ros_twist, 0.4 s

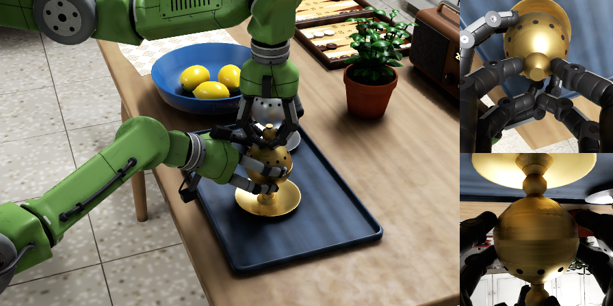R 495 59 91, 82 29 -50, -33 94 0, 70, tips 19 -43 146, 18 43 147, -18 44 147, -18 -44 146. L 500 46 158, 1 0 -100, 94 -34 0, 21, tips 19 19 147, 18 -18 147, -18 -8 143, -18 8 143. Camera 267 -811 754, 16 80 -58, 98 -20 -1

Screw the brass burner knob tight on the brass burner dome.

right_twist: {linear: {x: 0.000, y: 0.000, z: 0.000}, angular: {x: 0.00, y: 0.00, z: 0.00}}
right_gripper: {position: 0.070}
right_thumb: {thumb_x: 0.000, thumb_y: 0.000, thumb_z: 0.000}
right_index: {index_x: 0.000, index_y: 0.000, index_z: 0.000}
right_middle: {middle_x: 0.000, middle_y: -0.003, middle_z: -0.002}
right_ring: {ring_x: 0.000, ring_y: 0.003, ring_z: 0.000}
left_twist: {linear: {x: -0.024, y: 0.030, z: -0.001}, angular: {x: 0.02, y: 0.00, z: -2.12}}
left_gripper: {position: 0.006}
left_thumb: {thumb_x: 0.000, thumb_y: 0.003, thumb_z: -0.002}
left_index: {index_x: 0.000, index_y: 0.000, index_z: 0.000}
left_middle: {middle_x: 0.000, middle_y: 0.000, middle_z: 0.000}
left_ring: {ring_x: 0.000, ring_y: 0.005, ring_z: 0.002}
